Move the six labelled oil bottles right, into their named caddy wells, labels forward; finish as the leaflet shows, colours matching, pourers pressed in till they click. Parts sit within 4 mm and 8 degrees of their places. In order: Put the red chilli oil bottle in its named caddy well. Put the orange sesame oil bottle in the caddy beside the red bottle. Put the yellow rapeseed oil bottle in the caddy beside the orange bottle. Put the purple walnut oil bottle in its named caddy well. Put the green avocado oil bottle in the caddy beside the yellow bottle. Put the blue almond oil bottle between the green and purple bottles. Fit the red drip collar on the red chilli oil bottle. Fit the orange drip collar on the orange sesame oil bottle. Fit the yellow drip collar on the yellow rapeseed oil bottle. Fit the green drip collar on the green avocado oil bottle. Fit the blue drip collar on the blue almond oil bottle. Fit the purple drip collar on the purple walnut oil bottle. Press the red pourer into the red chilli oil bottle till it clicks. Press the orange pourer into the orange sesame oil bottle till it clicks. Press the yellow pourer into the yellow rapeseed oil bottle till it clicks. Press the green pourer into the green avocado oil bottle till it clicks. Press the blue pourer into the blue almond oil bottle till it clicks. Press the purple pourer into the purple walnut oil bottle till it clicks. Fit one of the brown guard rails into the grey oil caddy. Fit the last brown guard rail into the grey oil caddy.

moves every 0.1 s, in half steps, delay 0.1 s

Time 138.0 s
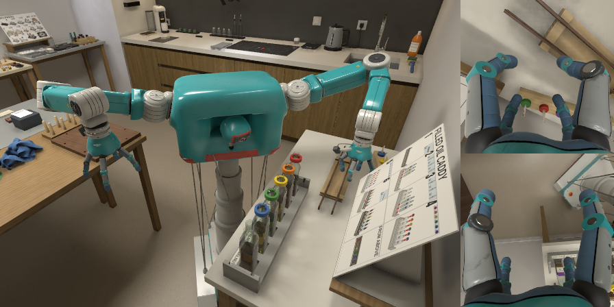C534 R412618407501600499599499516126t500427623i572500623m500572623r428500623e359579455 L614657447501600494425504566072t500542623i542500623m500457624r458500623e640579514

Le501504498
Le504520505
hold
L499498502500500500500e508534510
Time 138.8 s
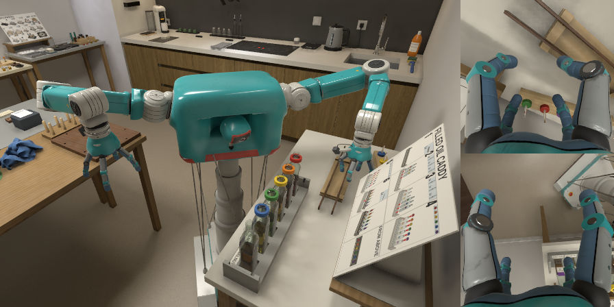C534 R412618407501600499599499516126t500427623i572500623m500572623r428500623e359579455 L614657447500600494425504566072t500542623i542500623m500457624r458500623e643592516

Le510588503
L500496500e504586500
Le498584492
L502494501e497564494
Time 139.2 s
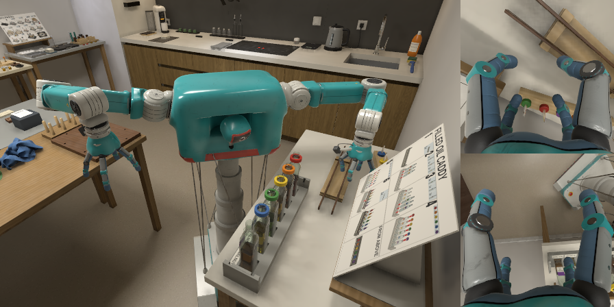C534 R412618407501600499599499516126t500427623i572500623m500572623r428500623e359579455 L614657447500600494425504566072t500542623i542500623m500457624r458500623e644611516

L502480501e499514497
L511466509e501480510
L531448523500498500500e500458535
L556440535498492499500e495472548
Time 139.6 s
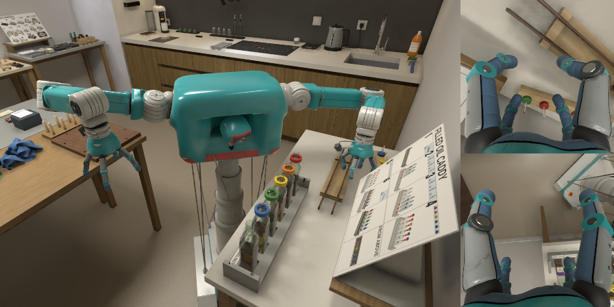C534 R412618407501600499599499516126t500427623i572500623m500572623r428500623e359579455 L616651449500600494425504566072t500542623i542500623m500457624r458500623e644609519

L580444549498486499500e490498561
L598458562500480500500e484500574
L607476567500472500500e480484581
L609494566498468499500e478474582
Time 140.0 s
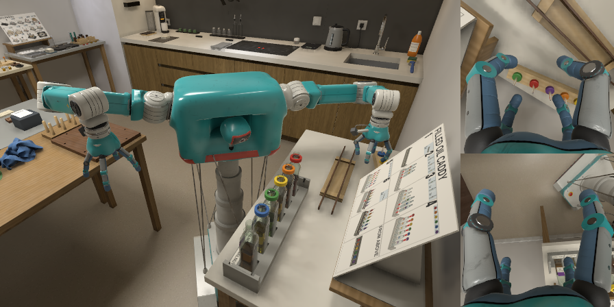C534 R412617407501600499599499516126t500427623i572500623m500572623r428500623e359578455 L635641460501600493417505556072t500542623i542500623m500457624r458500623e641608535

L609510564498468499500e479486564
L608522561499466497500e481508549
L606534560498466496500e483520537
L604542561498466496500
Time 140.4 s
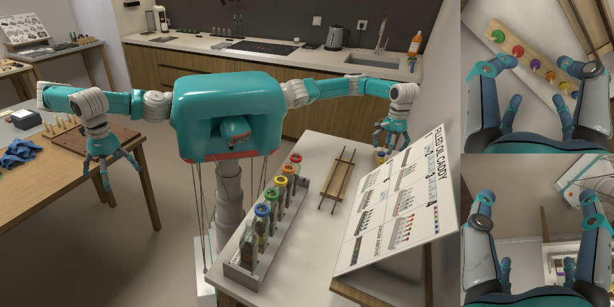C534 R412618407501600499599499516126t500427623i572500623m500572623r428500623e359579455 L658644474503600492406506534072t500542623i542500623m500457624r458500623e636608546

L600548563498466499500
L596550565498466499500
L594550569499466497500
L590550576499466497500
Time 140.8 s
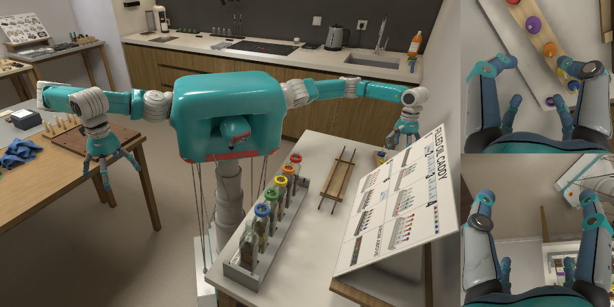C534 R412618407501600499599499516126t500427623i572500623m500572623r428500623e359579455 L680655488506600492401506509072t500542623i542500623m500457624r458500623e634613550

L584550579498468496500
L581552584498470496500
L577556587499474497500
L570556583499480497500
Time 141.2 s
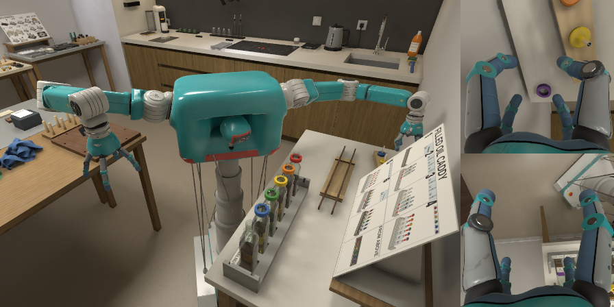C534 R412618407501600499599499516126t500427623i572500623m500572623r428500623e359579455 L698667506509599493401508485072t500542623i542500623m500457624r458500623e633617550

L561552575499486497500
L548544561
L533530538501498498500
L518514520
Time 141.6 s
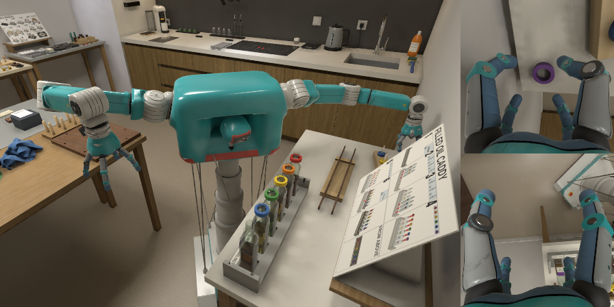C534 R412618407501600499599499516126t500427623i572500623m500572623r428500623e359579455 L709678521510599493403508477072t500542623i542500623m500457624r458500623e635620545

L508504510
hold
hold
hold
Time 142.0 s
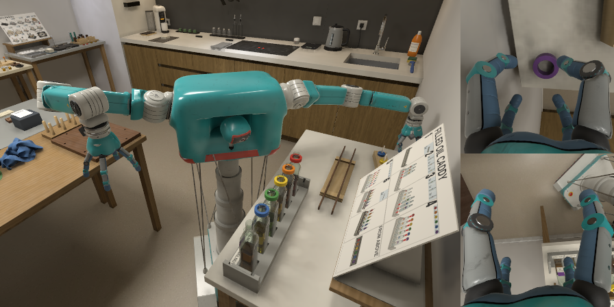C534 R412618407501600499599499516126t500427623i572500623m500572623r428500623e359579455 L711679523511599494403509477072t500542623i542500623m500457624r458500623e636620544

L493504500t500495500i495500500m500505500r505500500
L487514502
L486530504t500495500i495500500m500505500r505500500
L491542504t500494500i495500500m500505500r505500500
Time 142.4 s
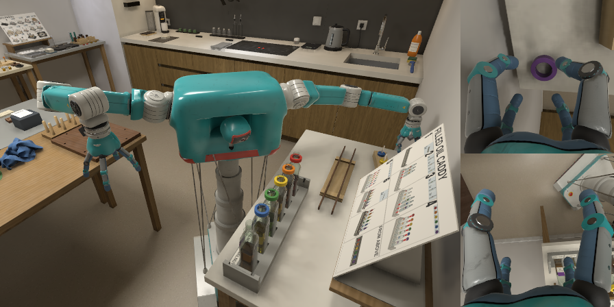C534 R412618407501600499599499516126t500427623i572500623m500572623r428500623e359579455 L710682523511599494403509477064t500538623i539500623m500461624r461500623e634622546

L496538500t500494500i494500500m500506500r505500500
L498526499t500494500m500506500r505500500
L500512500t500494500i494500500m500506500r506500500
Lt500494500i494500500m500506500r506500500
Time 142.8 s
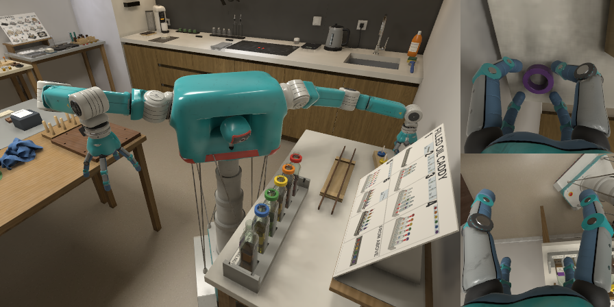C534 R412618407501600499599499516126t500427623i572500623m500572623r428500623e359579455 L709689523511599494403509477052t500532623i533500624m500466624r466500623e634625545

Lt500494500i494500500m500506500r506500500
Lt500494500i494500500m500506500r506500500
Lt500494500i494500500m500506500r506500500
Lt500499499i494500499m500501499r501500499
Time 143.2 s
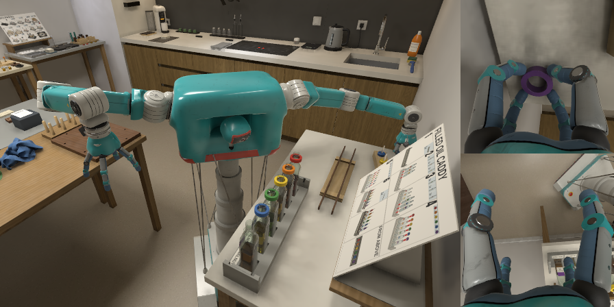C534 R412618407501600499599499516126t500427623i572500623m500572623r428500623e359579455 L709690523511599494403509477041t500526624i527500624m500471624r472500624e634625545

Lt500496498i496500498m500506498r504500498
Lt500492496i491500496m500512495r510500496
L500496500t500488496i487500495m500517494r516500495
L500484500t500491497i490500496m500514495r513500496e500502500
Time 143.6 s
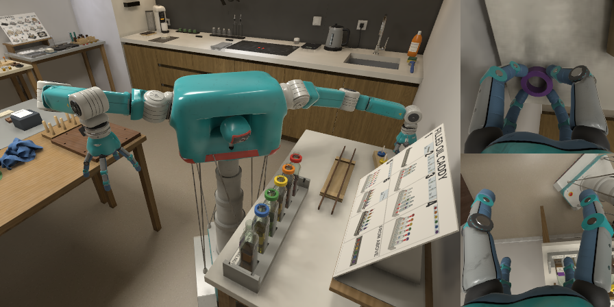C534 R412618407501600499599499516126t500427623i572500623m500572623r428500623e359579455 L709689523511599494403509477039t500525623i525500623m500472623r473500623e634625545

L497468498m500513496
L489446487i489500496
L479424472500502500500t500491497
L461414447500504500500
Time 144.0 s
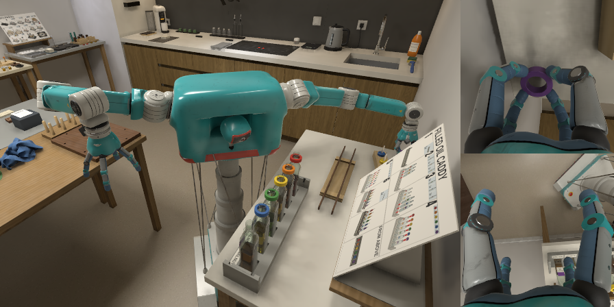C534 R412618407501600499599499516126t500427623i572500623m500572623r428500623e359579455 L707681521511599494403509477039t500524623i525500623m500472623r473500623e633621549

L445414428500508500500m500514495r513500495
L436420416501510503500t500490496i488500496m500515495r514500495e498474511
L429428412501514503500t500489496i486500495m500517494r515500494
L427436411500518500500r516500494
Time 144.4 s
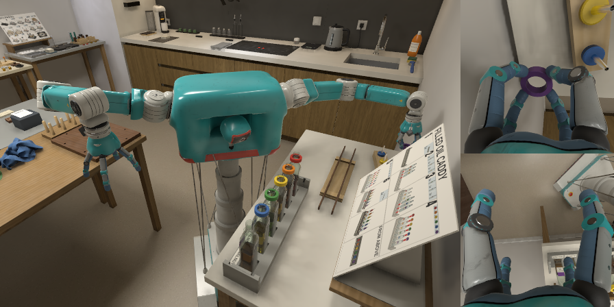C534 R412618407501600499599499516126t500427623i572500623m500572623r428500623e359579455 L695663505510599493402509483038t500524623i525500623m500473623r473500623e633614552

L423440411500520500500
L420444411499522502500
L419450413499526502500m499517494
L416454414500528500500
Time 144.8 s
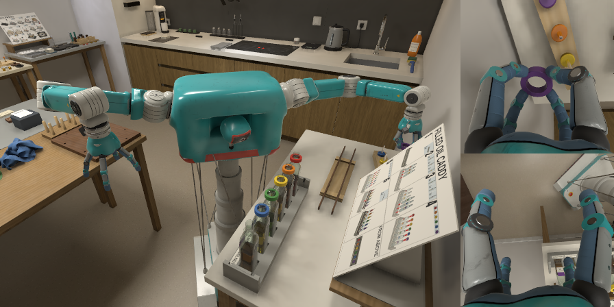C534 R412618407501600499599499516126t500427623i572500623m500572623r428500623e359579455 L679651485509599492400509499038t500524623i525500623m500473623r473500623e635609548

L412456416500528500500
L409456419499528502500
L406460424499530502500
L404464427499530502500
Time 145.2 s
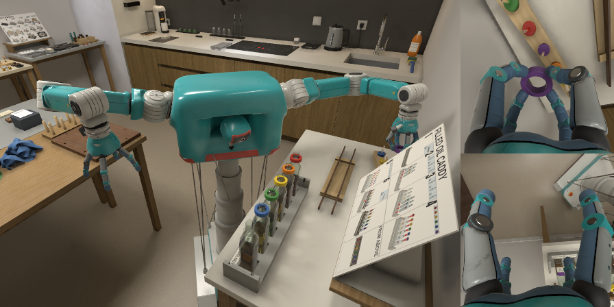C534 R412618407501600499599499516126t500427623i572500623m500572623r428500623e359579455 L659642467508599490402510520038t500524623i525500623m500473623r473500623e639603539

L400464430499528502500
L396466432500528500500
L395470434500528500500
L393474437501528503500
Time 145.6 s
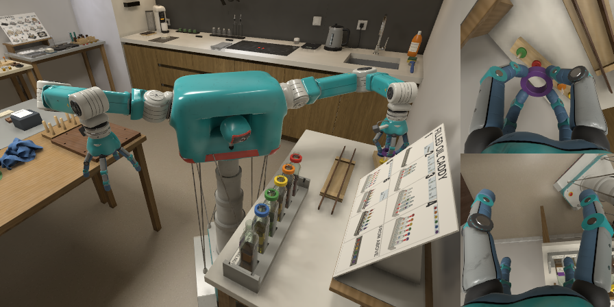C534 R412618407501600499599499516126t500427623i572500623m500572623r428500623e359579455 L637635451506599489409510541038t500524623i525500623m500473623r473500623e641591526

L392476439501530503500
L390476438499530502500
L387478439499528502500e459404416
L388480439499528502500
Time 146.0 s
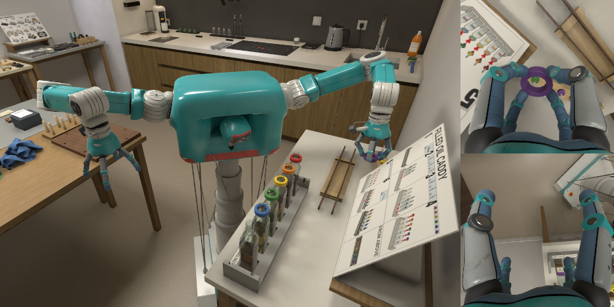C534 R412618407501600499599499516126t500427623i572500623m500572623r428500623e359579455 L613630437503599488420509560038t500524623i525500623m500473623r473500623e635570509

L387484439499530502500
L389484437499530502500
L395486438499528502500
L415490451497522501500t500488495m499517494
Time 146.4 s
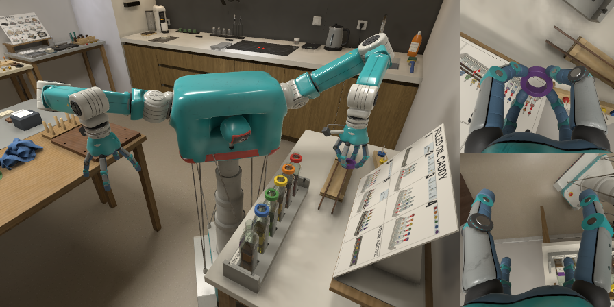C534 R412618407501600499599499516126t500427623i572500623m500572623r428500623e359579455 L589627423500599489435509575038t500524623i525500623m500473623r473500623e621555489

L442494464497516501500m499517494
L456494472499512502500m499517494e477500461
L456494472499512502500m499517494e493522457
L456496472500512500500m499517494e511552449
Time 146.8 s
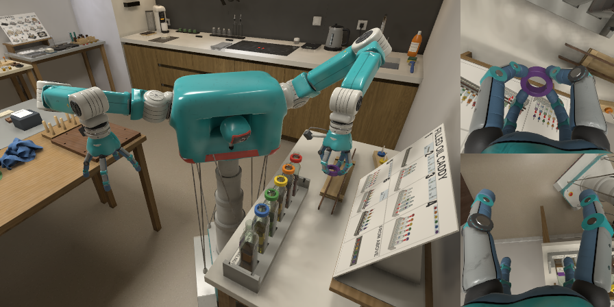C534 R412618407501600499599499516126t500427623i572500623m500572623r428500623e359579455 L576626415498599488444509583038t500524623i525500623m500473623r473500623e615555479

L465496477500510500500m499517494e526578448
L482496487m498517494e524564467
Lm498517494e512528491
L499494502497500501500m498517494
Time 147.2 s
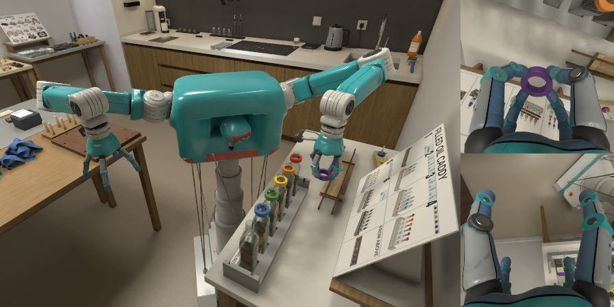C534 R412618407501600499599499516126t500427623i572500623m500572623r428500623e359579455 L570626411497599489449508585038t500524623i525500623m500473623r473500623e618566471

Lm498517494
Lm498517494
Lm498517494
Lm498517494
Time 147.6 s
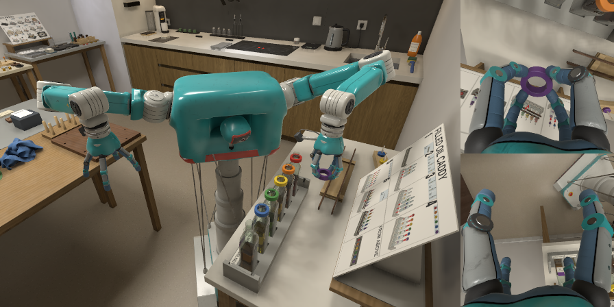C534 R412618407501600499599499516126t500427623i572500623m500572623r428500623e359579455 L570625411497599488449509585038t500524623i525500623m500473623r473500623e619566472

Lm498517494
Lm498517494
Lm498517494
Lm498517494
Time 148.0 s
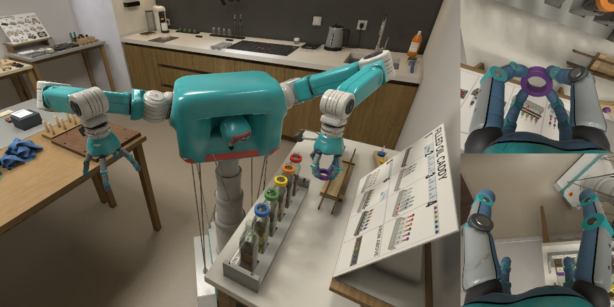C534 R412618407501600499599499516126t500427623i572500623m500572623r428500623e359579455 L570625411497599488449509585038t500524623i525500623m500473623r473500623e619566472

L504492509m498517494
L511486520m498517494e507486520
L527476541m498517494e516472549
L546470564m498517494e527470576
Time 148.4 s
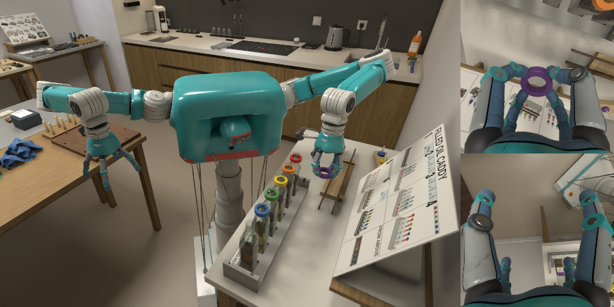C534 R412618407501600499599499516126t500427623i572500623m500572623r428500623e359579455 L572624414497599488449509585038t500524623i525500623m500473623r473500623e621563477

L564474588m498517494e543484601
L577486606m498517494e559514618
L575504602m498517494
L565520587m498517494
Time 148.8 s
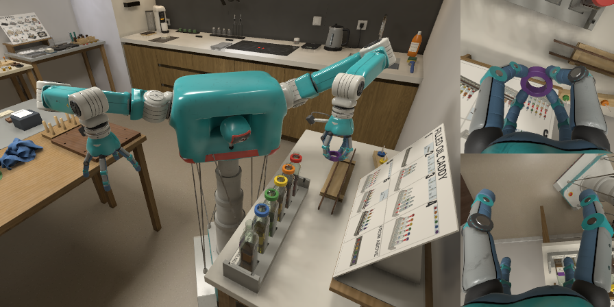C534 R412618407501600499599499516126t500427623i572500623m500572623r428500623e359579455 L586620433497599487449510585038t500524623i525500623m500473623r473500623e632565501

L547522562m498517494
L528516539m498517494
L514510520m498517494
L505502507m498517494
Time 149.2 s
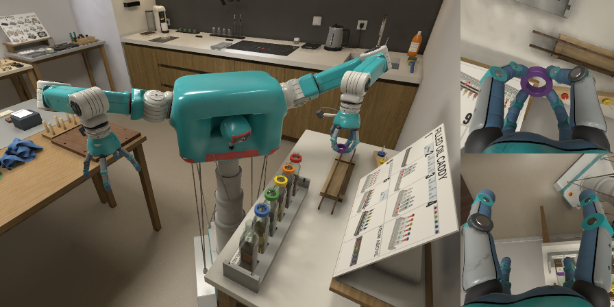C534 R412618407501600499599499516126t500427623i572500623m500572623r428500623e359579455 L595624445497599487449509585038t500524623i525500623m500473623r473500623e637573512

Lm498517494
Lm498517494
Lm498517494
Lm498517494
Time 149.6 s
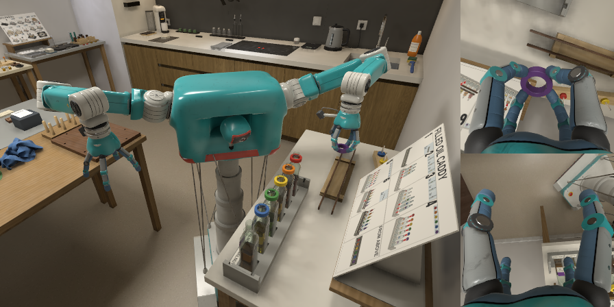C534 R412618407501600499599499516126t500427623i572500623m500572623r428500623e359579455 L595625446497599488449509585038t500524623i525500623m500473623r473500623e637573512

Lm498517494
L502498501m498517494
Lm497517494
L502498504m497517494
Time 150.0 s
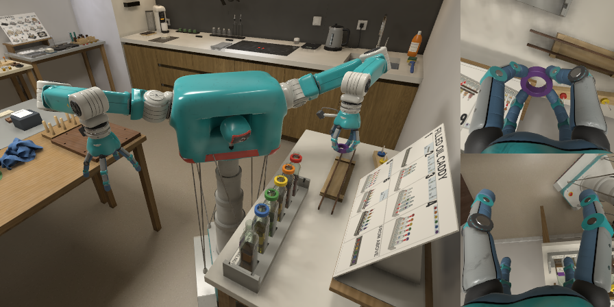C534 R412618407501600499599499516126t500427623i572500623m500572623r428500623e359579455 L595625445497599488449509585038t500524623i525500623m500473623r473500623e637573512

Lm497517494r517500494
L502496504m497517494
L503496502499498497500m497517494
L503496502m497517494
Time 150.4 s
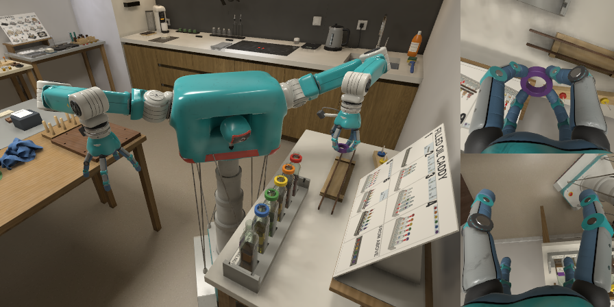C534 R412618407501600499599499516126t500427623i572500623m500572623r428500623e359579455 L596625446498599488448509585038t500524623i525500623m500473623r474500623e637573513

L502498504m497517494
L502498504500498500500m497517494
L502496504498496499500m497517494
L503496502m497517494
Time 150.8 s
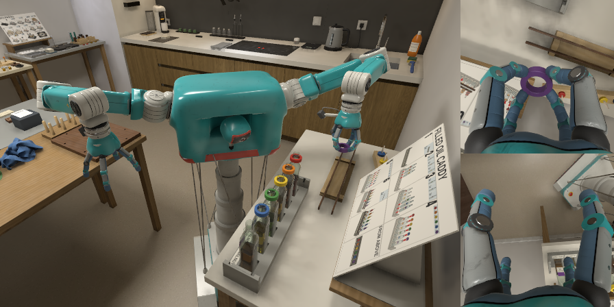C534 R412618407501600499599499516126t500427623i572500623m500572623r428500623e359579455 L596624446499599487447510584038t500524623i525500623m500473623r474500623e637574513

L503496502500498500500m497517494
L504498505500498500500m497517494e497498505
Lm497517494e499498506
L502496504498498499500m497517494
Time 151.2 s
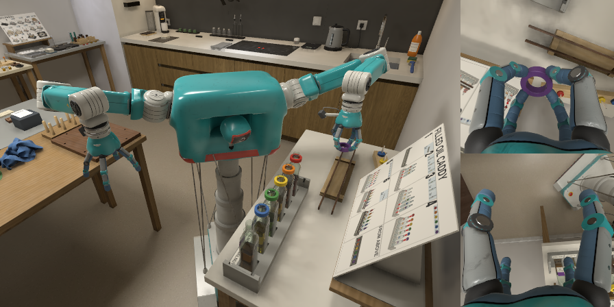C534 R412618407501600499599499516126t500427623i572500623m500572623r428500623e359578455 L597624447499599487446511583038t500524623i525500623m500473623r474500623e638574514

L502496504500496500500m497517494
L501496503499496502500m497517494
Lm497517494
L499496502m497517494
